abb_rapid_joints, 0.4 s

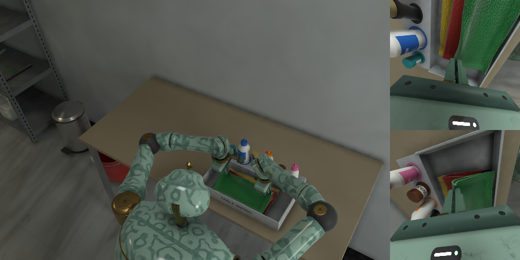R joints 122 25 -104 100 -117 91 -44, 569 -81 107, 25 1 -97, -97 -3 -25, 4. L joints 107 32 -85 103 116 -112 18, 564 119 104, 25 1 -97, -97 -1 -25, 4. Torso joints 190. Base. Camera -305 -471 1379, 55 47 -70, 59 -81 -8
T_ROB_R: MoveAbsJ [122.4,24.5,-103.8,99.6,-117.2,91.4,-43.8], vmax, fine, tool0;
T_ROB_R: g_MoveTo 4.0;
T_ROB_L: MoveAbsJ [107.1,31.5,-84.7,103.5,115.6,-112.2,18.4], vmax, fine, tool0;
T_ROB_L: g_MoveTo 4.3;
Set_torso [190.3];
Set_base [0.0,0.0,0.0];

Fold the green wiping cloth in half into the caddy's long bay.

T_ROB_R: MoveAbsJ [118.7,23.0,-105.2,94.0,-121.6,85.8,-43.5], vmax, fine, tool0;
T_ROB_R: g_MoveTo 0.0;
T_ROB_L: MoveAbsJ [102.0,29.7,-83.4,98.1,104.3,-107.9,12.5], vmax, fine, tool0;
T_ROB_L: g_MoveTo 0.0;
Set_base [-0.1,-0.3,0.0];
